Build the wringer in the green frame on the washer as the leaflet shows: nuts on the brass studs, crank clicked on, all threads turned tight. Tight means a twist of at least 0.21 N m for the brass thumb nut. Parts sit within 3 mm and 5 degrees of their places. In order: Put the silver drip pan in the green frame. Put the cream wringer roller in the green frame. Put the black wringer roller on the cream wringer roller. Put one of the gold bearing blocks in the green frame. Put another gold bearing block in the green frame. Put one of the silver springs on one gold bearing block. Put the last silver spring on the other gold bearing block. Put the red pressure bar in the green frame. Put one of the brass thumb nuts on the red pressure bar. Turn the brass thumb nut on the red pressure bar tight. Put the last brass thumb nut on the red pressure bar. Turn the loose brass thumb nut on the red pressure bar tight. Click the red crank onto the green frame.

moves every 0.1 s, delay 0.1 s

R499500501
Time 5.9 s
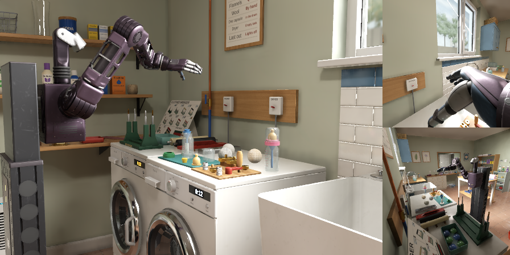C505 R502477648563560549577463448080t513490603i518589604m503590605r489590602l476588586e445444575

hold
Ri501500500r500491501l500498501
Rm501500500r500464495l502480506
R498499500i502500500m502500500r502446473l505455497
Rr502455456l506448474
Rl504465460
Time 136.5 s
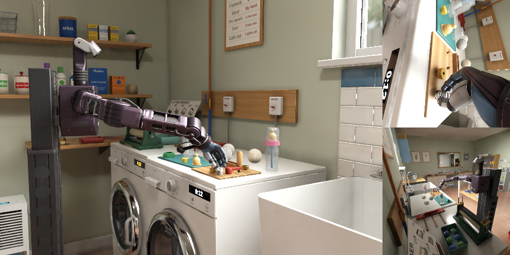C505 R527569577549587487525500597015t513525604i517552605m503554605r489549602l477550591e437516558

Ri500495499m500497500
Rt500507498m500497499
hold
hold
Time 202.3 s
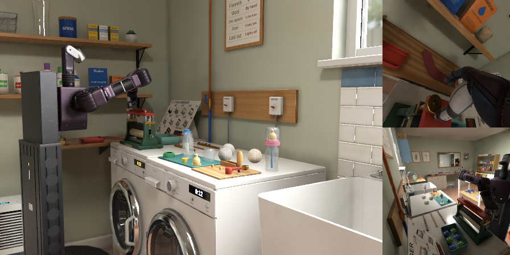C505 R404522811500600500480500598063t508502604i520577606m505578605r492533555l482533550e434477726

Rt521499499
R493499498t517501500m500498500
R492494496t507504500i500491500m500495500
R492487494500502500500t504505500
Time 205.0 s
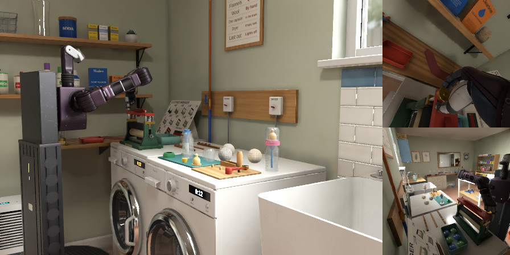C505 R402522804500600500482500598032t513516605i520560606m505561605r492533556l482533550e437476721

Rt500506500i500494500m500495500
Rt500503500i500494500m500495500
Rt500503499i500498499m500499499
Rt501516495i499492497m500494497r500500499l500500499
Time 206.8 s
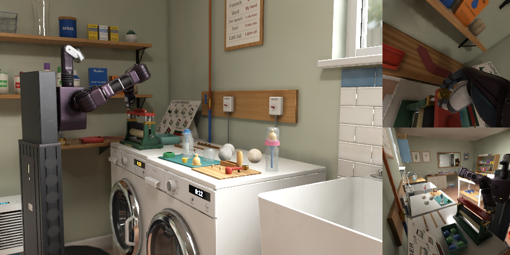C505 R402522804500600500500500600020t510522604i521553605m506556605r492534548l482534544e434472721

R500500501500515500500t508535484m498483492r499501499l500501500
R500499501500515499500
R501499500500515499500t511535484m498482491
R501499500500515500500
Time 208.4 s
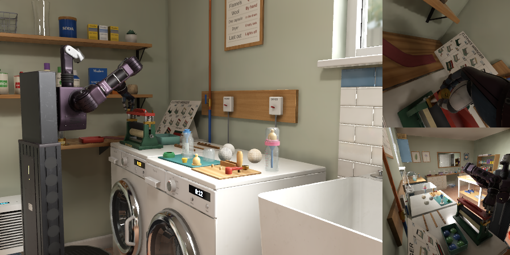C505 R402522804500600500559500581019t511522604i520551605m503557605r492536547l482536542e423462728

R500500499500500500500
hold
hold
hold
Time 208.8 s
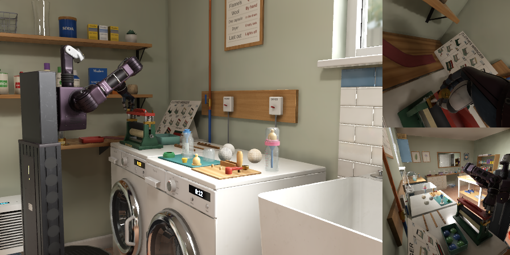C505 R402523804500600501558500581019t512522604i520551605m503556605r492536547l482536542e423462728

hold
Rt510530487i498488495m502483492
Rt505513496i499495498m501493497
Rt500499500i500501500m499500500
Rt499497500i499502500m498502500
Rt500496500i499504500m498504500
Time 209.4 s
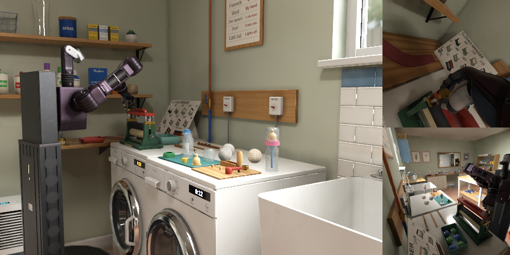C505 R402523804500600500559500581021t512521604i521552605m504557605r492536547l482536542e423462728

Rt501489500i500514500m500512500r500500502l500499503
Ri500516500m502512500r500499503
Rt501494500m503505500r500498506l501498505
Rt500499500i500504500r500499503l501497503
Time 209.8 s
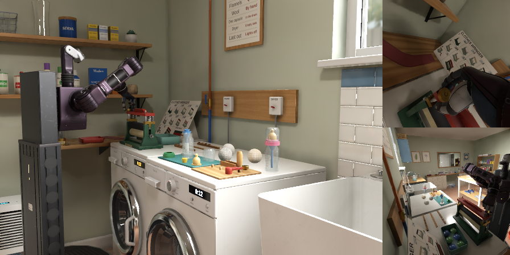C505 R402523804500600500559500580041t512512605i520564605m503567606r492535548l481535544e423462728

Rt500502500i500499500l501498503
Rr500500502l500500503
Rt500501500
Rl500500501
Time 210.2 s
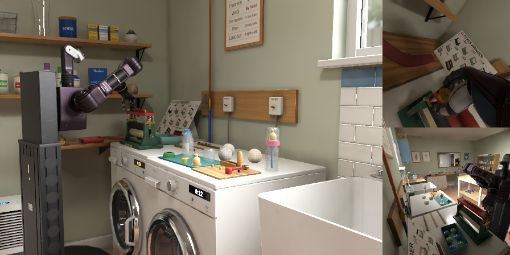C505 R402523804500600500559500580043t513512604i520567605m505567605r492534552l482532548e423462728

Rr500500502l500500501
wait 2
R499491500t500498500i500501500m500502500r500500501
R499481500
R501474497
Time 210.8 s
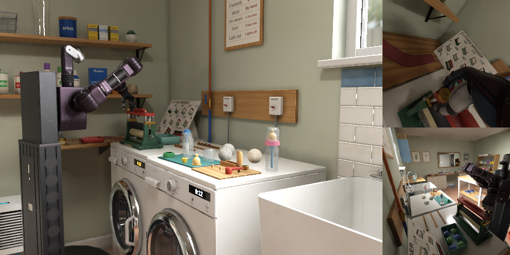C505 R402522804500600500559500581043t513512604i520567605m505567605r492534555l482533550e423462728

R503472493500501499500i500501500e495487488
R510472484498504498500e491479480
R516472477497506498500e489474473
R519476475e495479468
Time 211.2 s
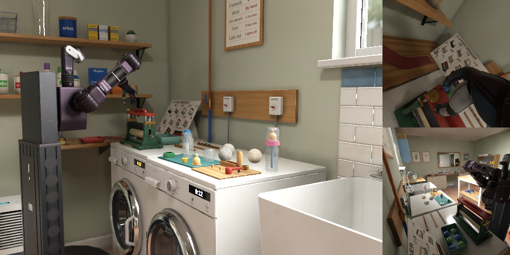C505 R404511801501600499561500579046t512510604i520568605m505569605r492534555l482533550e421456723

R519482476501502501500e504490468
R515489482e509498474
R512492488502500501500e508501482
R505496495
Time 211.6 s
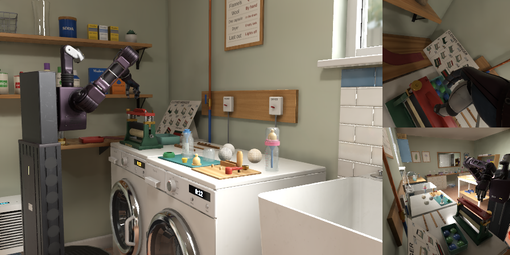C505 R412503792501600500564500577046t512510604i520568605m505569605r492534555l482533550e421451711

hold
R498500500
hold
hold
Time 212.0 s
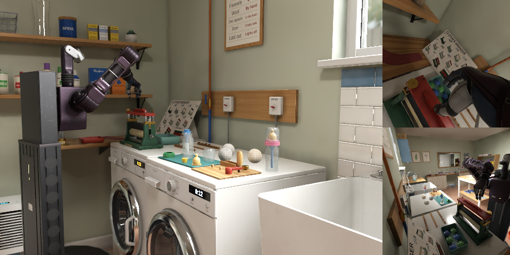C505 R413502790500600501564499577046t512510604i520568605m505569605r492534555l482533550e422451708

hold
hold
B499495500
B496485500
B493474500
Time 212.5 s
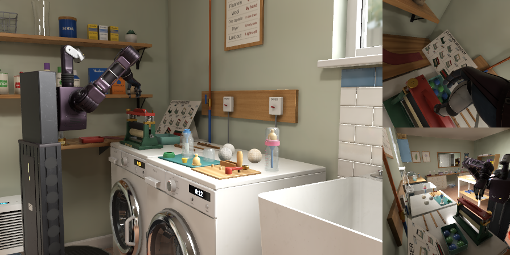C505 R414502790500600500564499577046t512510604i520568605m505569605r492534555l482533550e423451707

B490463501
B488455501
B486448501
B485443500
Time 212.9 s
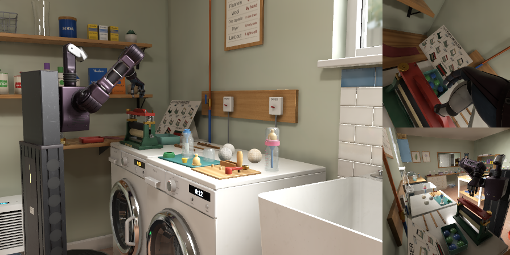C505 R422502775500600501564499577046t512510604i520568605m505569605r492534555l482533550e430451695

B484439500
B483438501
B483438501
B484442500
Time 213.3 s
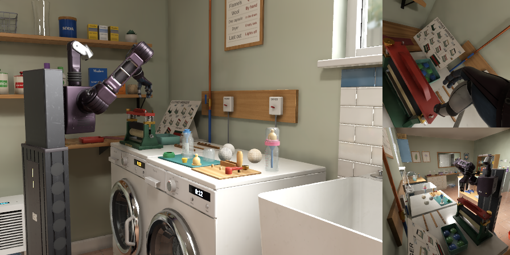C505 R436502752500600501564499577046t512510604i520568605m505569605r492534555l482533550e444451673

B485445500
B487452501
B490461501
B493471500
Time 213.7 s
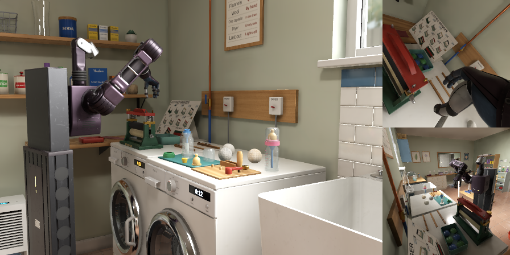C505 R448502732500600501564499577046t512510604i520568605m505569605r492534555l482533550e456451652

B495481500
B497491500
hold
hold
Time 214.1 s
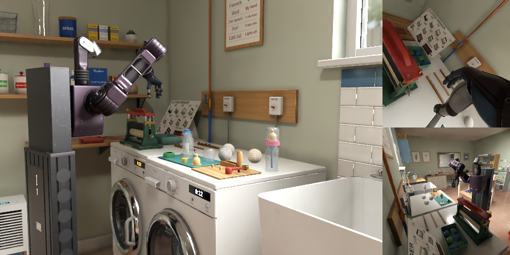C505 R451502726500600501564499577046t512510604i520568605m505569605r492534555l482533550e460451644

hold
hold
hold
hold
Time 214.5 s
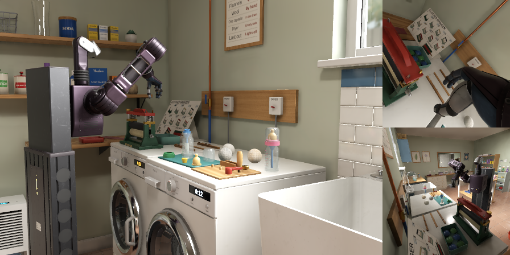C505 R451502726500600501564499577046t512510604i520568605m505569605r492534555l482533550e460451644

hold
R505503493
R514508484500501501500
R526513474500501502500
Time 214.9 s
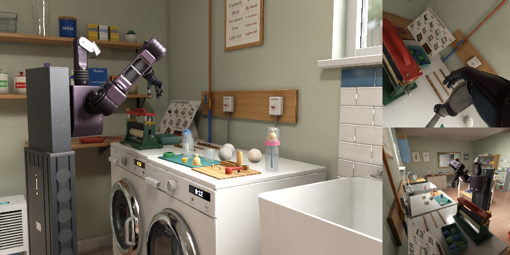C505 R452503724500600501564499577046t512510604i520568605m505569605r492534555l482533550e461452643

R535516467500501503500
R542520462500500505500e525525454
R545521459501500505500
R545522458501500505500
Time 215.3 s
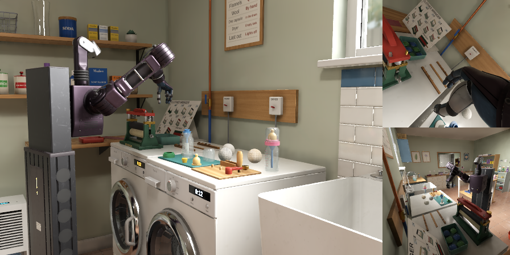C505 R467510711494600501564503577046t512510604i520568605m505569605r492534555l482533550e470459628

R545522458500501505500
R546523458499502504500
R545522458500502504500
R544522457500503503500
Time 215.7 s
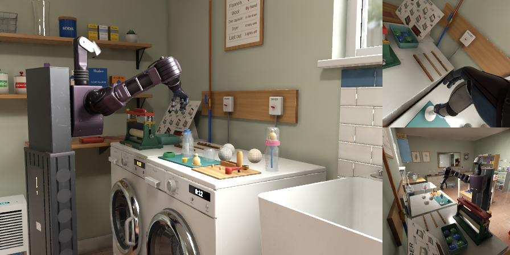C505 R486519693488599502565506576046t512510604i520568605m505569605r492534555l482533550e477475609

R544522456500504502500
R543521455499505501500
R542521455499506501500
R541521454499506500500
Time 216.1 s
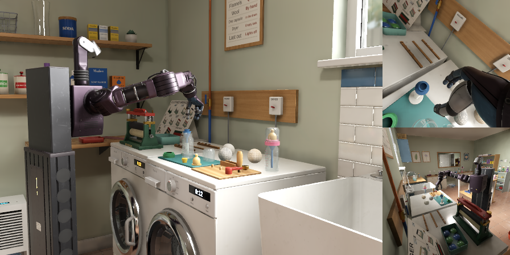C505 R504528675484599503569508572046t512510604i520568605m505569605r492534555l482533550e477490594

R540522453499507499500
R539521452499508499500
R539520451499509498500
R538520451499509497500
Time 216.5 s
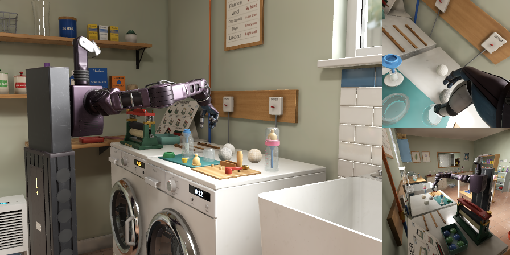C505 R521537656485599505576509565046t512510604i520568605m505569605r492534555l482533550e473501584

R537520450498510496500
R535519449498511496500
R533518449498511495500
R533518448497511494500
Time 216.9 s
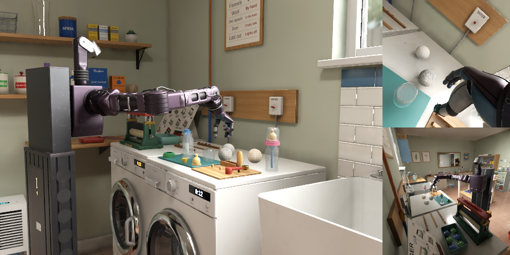C505 R536546635490599505585506553046t512510604i520568605m505569605r492534555l482533550e470507579

R531518448497511495500
R528517450497511495500
R525515453497510495500
R520512461497508496500
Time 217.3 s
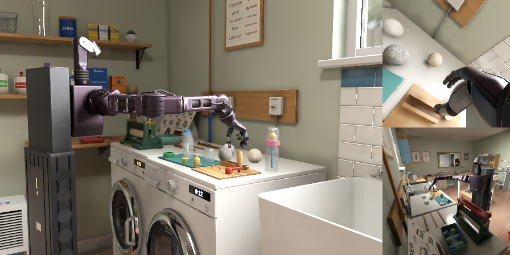C505 R549553613497600502592502540046t512510604i520568605m505569605r492534555l482533550e468510576

R515509470498506497500
R509505481499504498500
R505503488
R502500495
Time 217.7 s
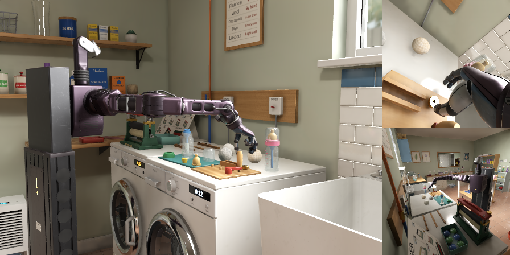C505 R555557601500600500595500533046t512510604i520568605m505569605r492534555l482533550e468510577

hold
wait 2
R499500501500501500500
R499501501
R499510501
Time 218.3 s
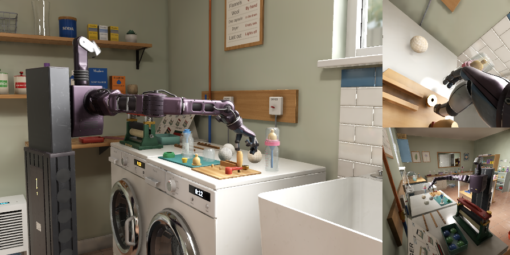C505 R555557600500600500595500532046t512510604i520568605m505569605r492534555l482533550e468509577

R499520501
R499526501
R499525501
R499521501
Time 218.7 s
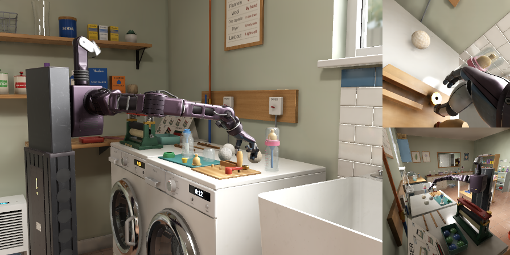C505 R555564601500600500595500532046t512510604i520568605m505569605r492534555l482533550e469510578

R498517501
R498509501
hold
hold
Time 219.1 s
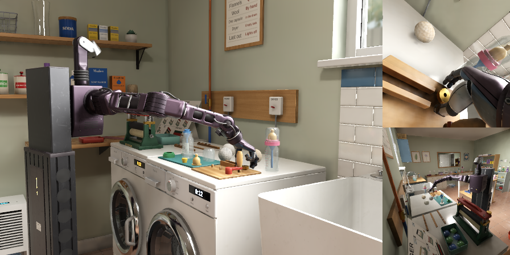C505 R555571601500600500595500532046t512510604i520568605m505569605r492534555l482533550e470510580

R499499501
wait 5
R498499501
R498498501
hold
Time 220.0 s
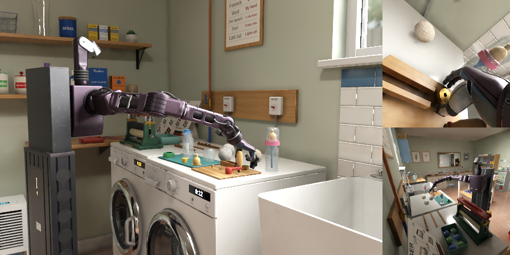C505 R555571601500600500595500532046t512510604i520568605m505569605r492534555l482533550e470510580

hold
hold
Rt500512500i500488500m500488500
hold
Rt500509500i500491500m500491500
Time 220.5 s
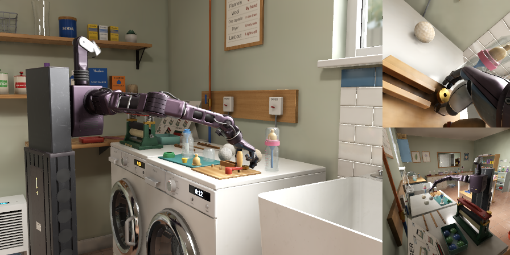C505 R555571601500600500595500531036t512515605i520563605m505564606r492534555l482533550e470510579

Rt500505499i499498500m500498499l501500499
Rt501510498i499496499m500496498r500500498l501500498
Rt501515496i499494498m500493497
Rr500500497l501500498
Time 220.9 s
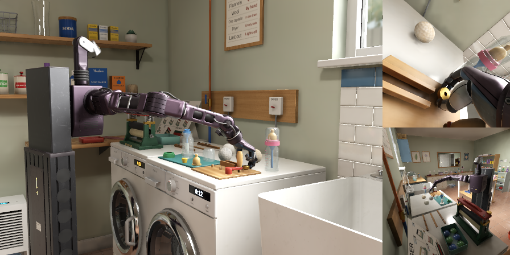C505 R555571601500600500595500532023t513522604i520557605m505559605r492534554l482533549e470510579

Ri499494499m500491498l500500498
Rr500500498
Rr500500498l500500498
Rr500500498
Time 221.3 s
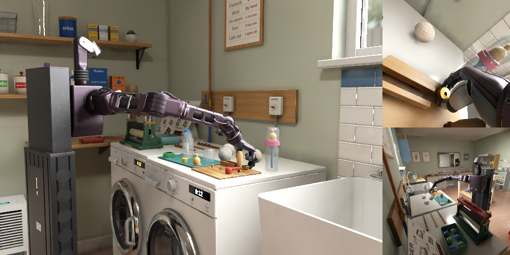C505 R555571601500600500595500532021t513523604i519556605m505558605r492534552l482533547e470510579

R498498501
R498489501r500500498l500501498
R498479502500499500500
R494472509500495500500
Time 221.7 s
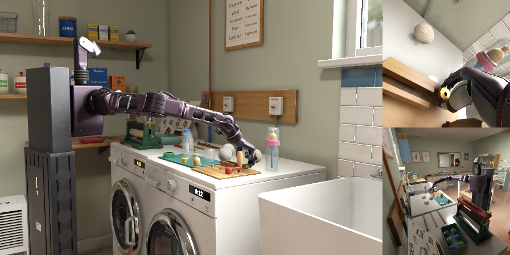C505 R555569601500600500595500532021t513523604i519556605m505558605r492534550l482533545e470510579

R488470518500490501500r500501498l500501499
R479471532500487501500
R472473545500485501500
R468476552500485502500
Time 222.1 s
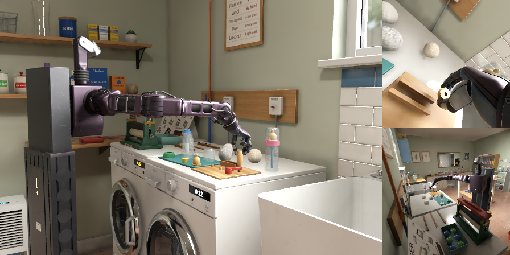C505 R550557610499600500590500545021t513523604i519556605m505558605r492535548l482535544e467510576

R466478554500485502500
R465480554500486502500t499513497r499501499l500501499
R464481555500486502500
R464481555500486502500
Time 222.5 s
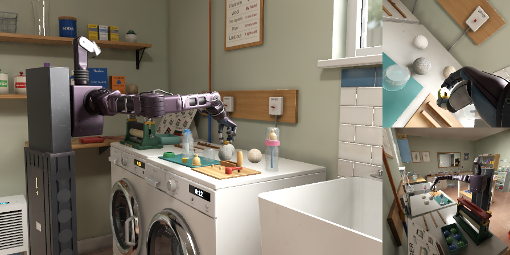C505 R536549631498600499579502561021t513523604i519556605m505558605r492535547l482535543e467510575

R464482555501486502500
R464483555501486502500t500511497i500496499m500493497r500501500
R463484554500486501500t500510497i500497499m500494498
R463483554500486501500t500509498
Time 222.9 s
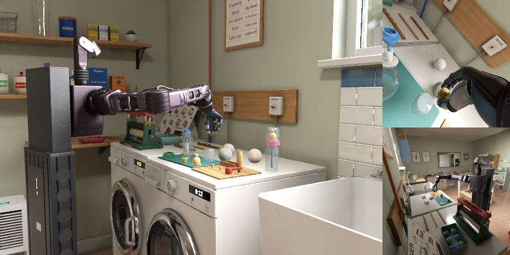C505 R522541652496600499565503576021t512523604i520556605m505558605r491536547l482536543e470506580

R462483554500486501500t500508498
R462483553500486501500t501510497m499493497e515483527
R461483553500486500500t501512497i500496499e515480532
R461483552501486500500t501514496i499494499m500491497e513478533
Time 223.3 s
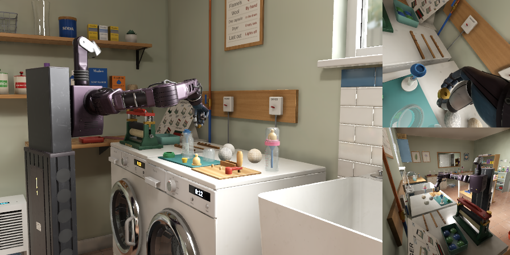C505 R507535674496600497550504587022t512522604i520556605m505558605r491536547l482536543e477500590

R461484551501486500500e512480537
R461484551501486500500t500514496
R460484551500486500500
R460485551501486500500
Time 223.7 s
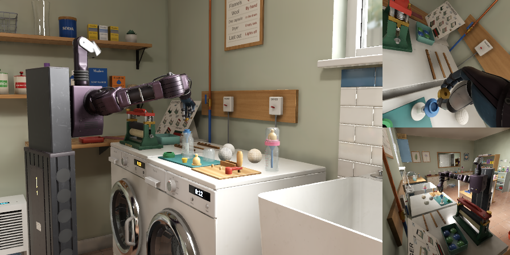C505 R492528695497600497532504595021t512523604i520555605m505558605r491536547l482536543e482492605

R459485551501486500500t501512497i500495499e503482547
R459486550501486500500e500483548
R458486550501486499500t501511498i499496499m499492498e496483550
R458487550502486499500t500510498i499497499m499494498e493487550
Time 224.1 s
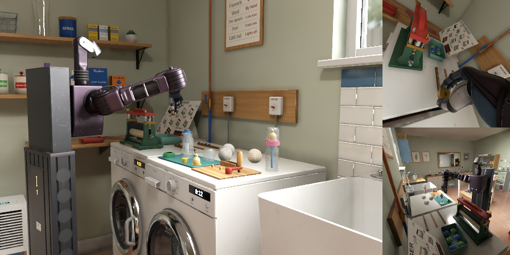C505 R476523715498600497512504599021t513522604i521555605m506557605r491536547l482536543e484484625

R458487550502487500500t500509498i499498499e490490550
R458489549502488500500t500507498i500499499m500495498e487492551
R459490547502489500500t500506499m501496499r500500501l500499501
R463492542501490500500r500499502
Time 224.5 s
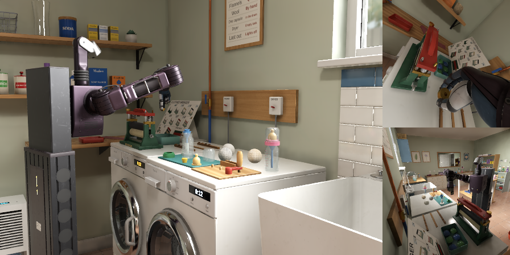C505 R459518736499600498494502600022t513522604i520555605m505558605r491536547l482536543e480480646

R469494535501492499500t500509498i499497500m500494498r500499501l501499501
R477496525501494499500t501512497i499496499m500492497
R484498517501496500500r500501499
R489498511t500510498m500493498l500501499
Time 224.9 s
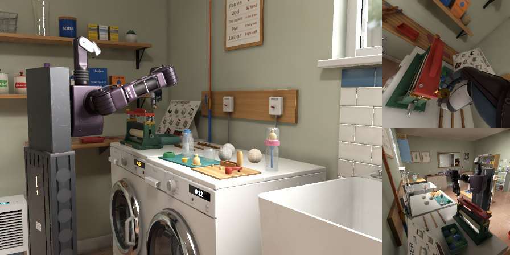C505 R448516749499600499483501599021t513522605i520555605m505558605r491535548l482535544e473479662

R492498507501499500500t500509498r500501499
R495499504i500497500
hold
Rt500509498m500495498
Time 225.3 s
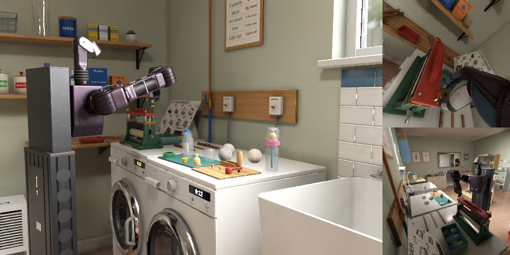C505 R445516752499600499482500598022t513522605i520555605m505557606r491536547l482535543e471480666

Rt500507498i499498499l500499501
Rt500506499i499499500m500496499r500499501
Rt500504499r500499502l501499502
Rt500506499i500499500m500495499r500499503l501499502
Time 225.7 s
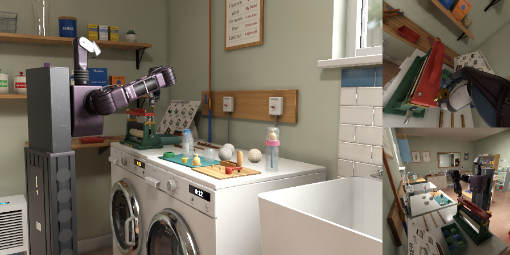C505 R445516752499600499482500598022t513522605i520555605m505558606r492536548l481535544e471480666

Rm500496498
Rt500505499
Rt500504499m500497499l500500501
Ri500500499r500499501
